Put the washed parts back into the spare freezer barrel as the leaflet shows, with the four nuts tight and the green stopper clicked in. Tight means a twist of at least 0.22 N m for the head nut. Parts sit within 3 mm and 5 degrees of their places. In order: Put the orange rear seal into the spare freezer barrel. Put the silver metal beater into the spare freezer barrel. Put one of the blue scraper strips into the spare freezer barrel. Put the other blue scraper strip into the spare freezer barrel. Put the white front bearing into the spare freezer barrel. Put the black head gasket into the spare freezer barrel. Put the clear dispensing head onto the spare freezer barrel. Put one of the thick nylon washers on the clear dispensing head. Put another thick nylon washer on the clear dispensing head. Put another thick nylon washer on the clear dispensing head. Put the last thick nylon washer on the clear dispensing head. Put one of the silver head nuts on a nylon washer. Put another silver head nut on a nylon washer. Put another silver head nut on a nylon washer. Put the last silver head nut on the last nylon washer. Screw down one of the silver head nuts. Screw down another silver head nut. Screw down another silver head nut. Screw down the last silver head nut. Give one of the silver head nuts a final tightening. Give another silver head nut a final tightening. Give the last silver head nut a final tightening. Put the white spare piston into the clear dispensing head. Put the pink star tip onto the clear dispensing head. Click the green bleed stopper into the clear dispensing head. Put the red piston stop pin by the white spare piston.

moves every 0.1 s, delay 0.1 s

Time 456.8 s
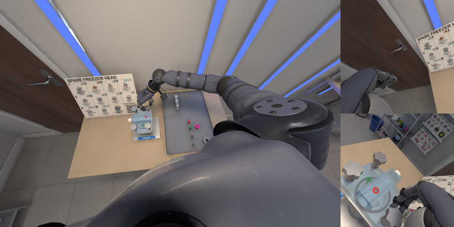C562 R465646341500600500408500461021t509529623i525566625m506564624r490543556l478541551e563591334 L359561261500600500549500413096t515512623i521394624m504394625r487393622l472396602e376569184 E471562

R500499497500508500500
R500499497500521500500
R500498497500523500500
R500498497500513501500
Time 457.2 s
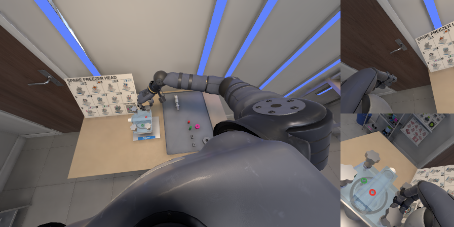C562 R465646341500600500401500483021t509529623i525566625m506564624r490543556l478541551e566592333 L359561261500600500549500413096t515512623i521394624m504394625r487393622l472396602e376569184 E471562

Ri496483494m500492497
hold
hold
R499499497500512499500
R499499498500522499500
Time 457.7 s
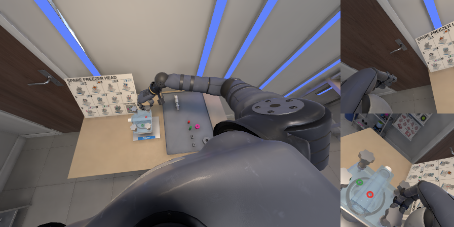C562 R465646341500600500401500486021t509529623i525566625m506564624r490543556l478541551e567593332 L359561261500600500549500413096t515512623i521394624m504394625r487393622l472396602e376569184 E471562

R500498497500517500500
hold
R499499498
hold
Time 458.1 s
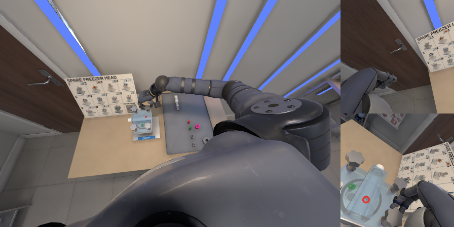C562 R465646341500600500400500503021t507529623i525566625m506564624r490543556l478541551e568594330 L359561261500600500549500413096t515512623i521394624m504394625r487393622l472396602e376569184 E471562

R500499499500500500500
hold
hold
hold
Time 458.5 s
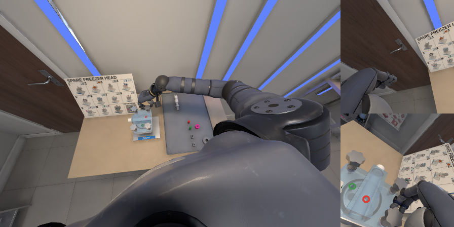C562 R465646341500600499400500502021t507529623i525566625m506564624r490543556l478541551e568594331 L359561261500600500549500413096t515512623i521394624m504394625r487393622l472396602e376569184 E471562

Rt516524492i496485495m499493497
Rt509510498i498494498m500497499
Rt500499500i500501500m500501500
Rt501498500i500502500m501502500
Rt501497500i500503500m500503500
Rt502497500i500504500m500504500
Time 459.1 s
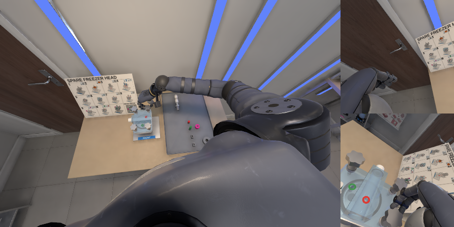C562 R465646341500600499400500503025t505526623i525568625m506566624r490543556l478541551e568594331 L359561261500600500549500413096t515512623i521394624m504394625r487393622l472396602e376569185 E471562

Rt505490501i500510500m500510501r500498503l500499502
Rt508490501i499507500m500508501r500499503l501498505
Rt508493501i499504500r500498507l500499504
Rt505499500m500502500r500500504
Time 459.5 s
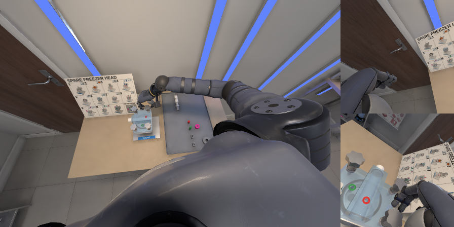C562 R465646341500600499400500503043t511517624i524576625m506575625r490542559l478540554e568594331 L359561261500600500549500413096t515512623i521394624m504394625r487393622l472396602e376569185 E471562

Rt502501500r500499502l500500502
R500497499500501500500r500500502
R500492499t500499500i500501500m500502500
R500486499501501500500r500500502l500500502
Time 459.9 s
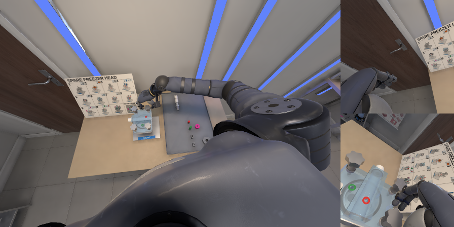C562 R465644341500600499400500504044t515517624i524576625m506576625r490541563l478540557e568594331 L359561261500600500549500413096t515512623i521394624m504394625r487393622l472396602e376569185 E471562

R500480499501499500500r500500502
R501478493500490500500
R502479485499479500500l501500501
R503485474500471500500r500499501
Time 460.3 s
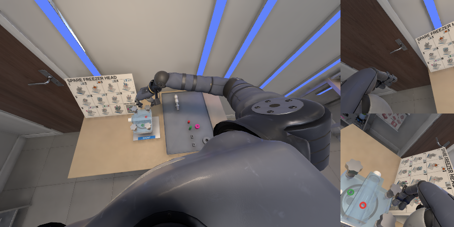C562 R465636339500600500400500494046t514516624i524577625m506577625r490541565l478540558e568590334 L359561261500600500549500413096t515512623i521394624m504394625r487393622l472396602e376569185 E471562

R504491466500466500500
R504497461500464499500l500499501
R504501460500464499500
R504506463499465500500
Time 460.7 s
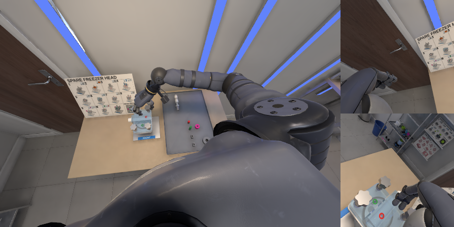C562 R467633324500600501416501446046t514516624i524577625m506577625r490540566l479539559e563589336 L359561261500600500549500413096t515512623i521394624m504394625r487393622l472396602e376569185 E471562

R503510468499468500500
R502514477499476500500
R501516487499483500500
R501512495500490500500
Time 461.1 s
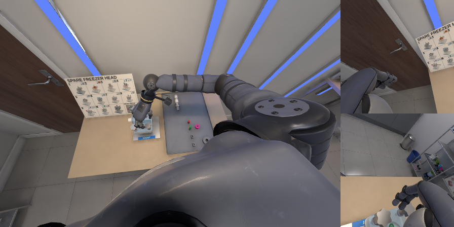C562 R469639311500600500448500415046t514516624i524577625m506577625r490540566l478539560e557591336 L359561261500600500549500413096t515512623i521394624m504394625r487393622l472396602e376569185 E471562

hold
hold
hold
R500506499499503499500
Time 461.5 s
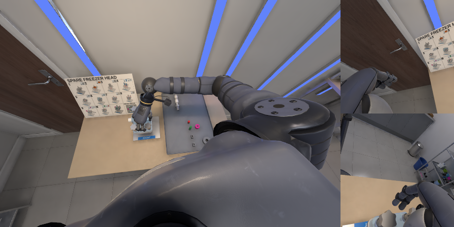C562 R469640311500600500450500413046t514516624i524577625m506577625r490540566l478539560e556592336 L359561261500600500549500413096t515512623i521394624m504394625r487393622l472396602e376569185 E471562

R500512499499505499500t501503500i500497500m500497500
R500513499t501507500l501500499
R501511500t500503500i500498500l501500500
R500507500t501508499i500496499m500496499r500500499l500501499
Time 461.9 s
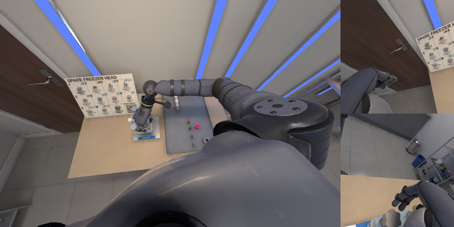C562 R469645311501600499447500415039t515521624i524574625m506575625r490540566l479539559e557594334 L359561261500600500549500413096t515512623i521394624m504394625r487393622l472396602e376569185 E471562

Rt500499500i499500500m500499500r500500501l500501500
R500500500i500501500r500500501
Ri500498501m500497501r500500501l500500501
Ri500489500m500489500
Ri500488500m500488500
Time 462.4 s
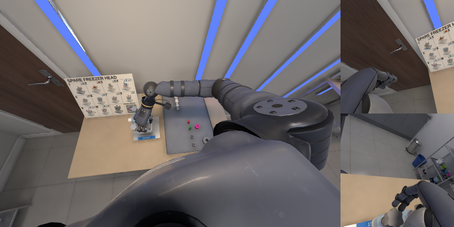C562 R469646311500600499447500415035t515520624i524570626m506570626r490540567l478539560e557594334 L359561261500600500549500413096t515512623i521394624m504394625r487393622l472396602e376569185 E471562

Rt500503500i500499499m500499499
Rt501513498i500498498m500498498r500500498l501500498
Rt502522495i499494497m500494496r500500497
Rt502528491i498488496m500489495l501500497
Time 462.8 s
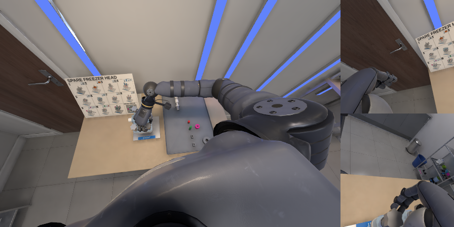C562 R469646311501600500447500415028t515524624i524567625m506567625r490540566l479539559e557594334 L359561261500600500549500413096t515512623i521394624m504394625r487393622l472396602e376569185 E471562

Rt502525492i498488497m499488495r500500497l501500497
Rt502525492i498487496m499487495r500500497
Rr500500497l500500498
Rr500500497l500500498
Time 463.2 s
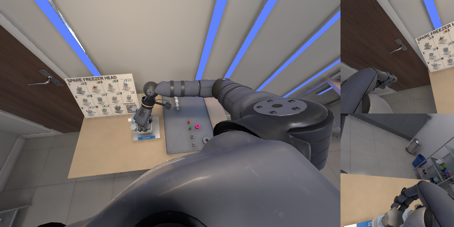C562 R469646311501600499447500415025t515526624i523566624m506566624r490540562l479539556e557594334 L359561261500600500549500413096t515512623i521394624m504394625r487393622l472396602e376569185 E471562

Rr500500497l500500498
hold
Ri499488497r500501497l500501498
R499499499
hold
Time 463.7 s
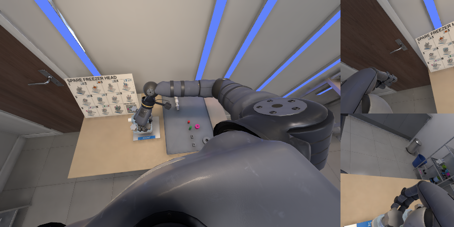C562 R469646311501600500447500415025t515525624i523566625m506566624r490540558l479540553e557594334 L359561261500600500549500413096t515512623i521394624m504394625r487393622l472396602e376569185 E471562

hold
R499499500500523500500t502526491r499501499l500501499
R500500500501545500500
R501500498500551501500m500491497
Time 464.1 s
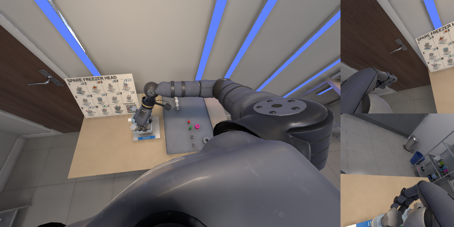C562 R469646311501600500423501437022t512526623i524565625m506563623r490541557l478541551e564595331 L359561261500600500549500413096t515512623i521394624m504394625r487393622l472396602e376569184 E471562

R501499498500549501500t506525492i498488496r500502499
R500498498500532501500t511525492
R499498499500513501500t515524492
Rt517524492m500491496
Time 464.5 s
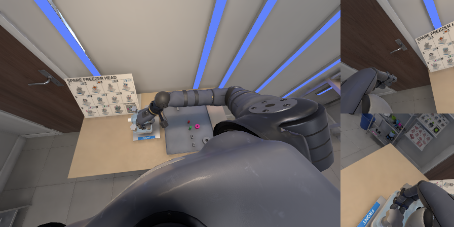C562 R468646311500600499402500479021t505528622i524564624m506563624r490543556l478542551e571599326 L359561261500600500549500413096t515512623i521394624m504394625r487393622l472396602e376569184 E471562

hold
R500499498500502500500t518525492
R500499498500508500500
R500499498500514500500t519525491i497488496
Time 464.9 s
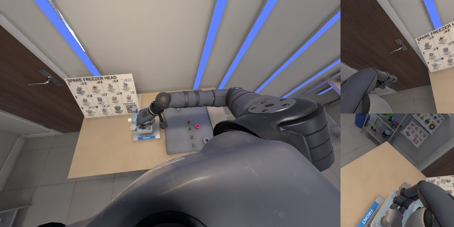C562 R468646311500600499402499481021t507527623i524564624m506563624r490543556l478542551e571600325 L359561261500600500549500413096t515512623i521394624m504394625r487393622l472396602e376569184 E471562

R500499498500512500500
Rt521526491
hold
hold
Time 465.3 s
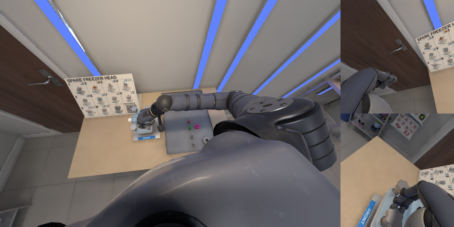C562 R468646311499600500400499493021t507527623i524564624m506563624r490543556l478542551e572601323 L359561261500600500549500413096t515512623i521394624m504394625r487393622l472396602e376569184 E471562

R500500499500500500500
hold
hold
Rt520526491i496486495m499492497
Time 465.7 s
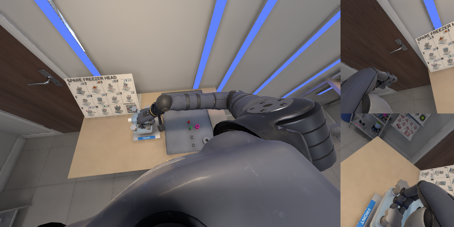C562 R468646311499600500400499491021t509527623i525565625m506563624r490543556l478542551e572601323 L359561261500600500549500413096t515512623i521394624m504394625r487393622l472396602e376569184 E471562

Rt514517495i497491497m499495498
Rt503504500i499498500m500499500
Rt500499500i501501500m501501500
Rt500498500i501502500m501503500
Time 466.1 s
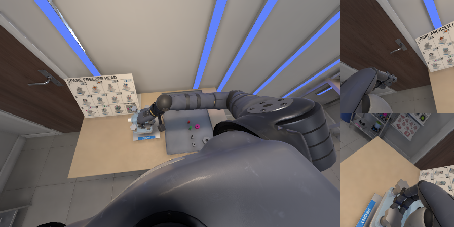C562 R468646311499600500400499492023t508526623i524566625m506563624r490543556l478542551e572601323 L359561261500600500549500413096t515512623i521394624m504394625r487393622l472396602e376569184 E471562

Rt501497500i501503500m500504500
Rt502495500i500505500m500506500r500500501l500500501
Rt506492501i499508501m500509501r500498504
Rt508492501i499506500m500508501r500499503l501498505
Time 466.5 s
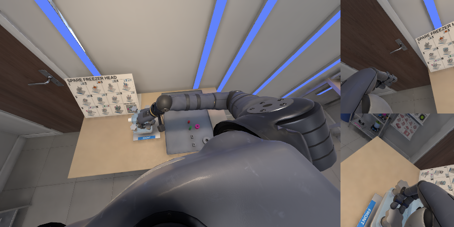C562 R468646311499600500400499492032t508521623i525570625m506568624r490543556l478542552e572601323 L359561261500600500549500413096t515512623i521394624m504394625r487393622l472396602e376569185 E471562

Rt505497501i499504500r500498507l500499503
Rm500503501r500499505l501497504
Ri500501500r500500504l501498503
Rt501501500r500500502
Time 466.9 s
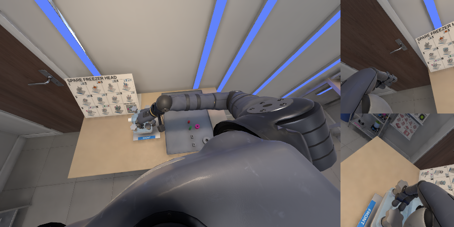C562 R469646311499600500400499492043t514517624i524575625m506575625r490540563l479539556e572601323 L359561261500600500549500413096t515512623i521394624m504394625r487393622l472396602e376569185 E471562

Rr500500502l500500502
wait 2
Rr500500501l500501501
R500499500
R500491499500501500500
R500480498t500502500i500499500m500498500
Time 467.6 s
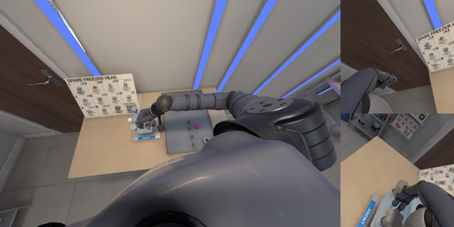C562 R469646311500600500400499493043t515517624i524575625m506576626r490540566l478539559e572601323 L359561261500600500549500413096t515512623i521394624m504394625r487393622l472396602e376569185 E471562

R504476504500508499500t500504499m500498499
R508479511500518499500t500501500i500500501m500499500
R512486517500524500500t500505499i500498500m500497499
R515494522500526500500t500499500i500499500m500500501
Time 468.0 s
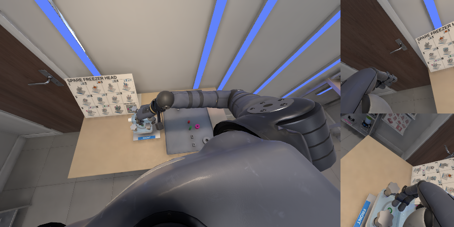C562 R471636314500600500401500511040t515520624i524575626m506574625r490540566l478539559e574601323 L359561261500600500549500413096t515512623i521394624m504394625r487393622l472396602e376569185 E471562

R516500524500526500500t500500501
R516503525500526500500t500498501m500501500
R516505525501526500500
R515506524501526499500
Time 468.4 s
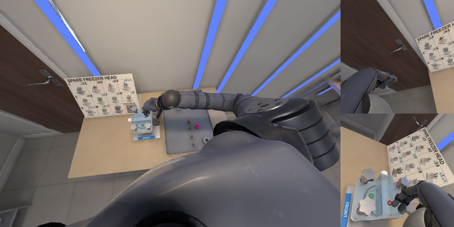C562 R478636325499600499413500549039t515519625i524574625m506574625r490540566l478539559e579602318 L359561261500600500549500413096t515512623i521394624m504394625r487393622l472396602e376569185 E471562

R515507523500526499500
R515508523500526500500
R516509524501526500500
R516510524501526499500
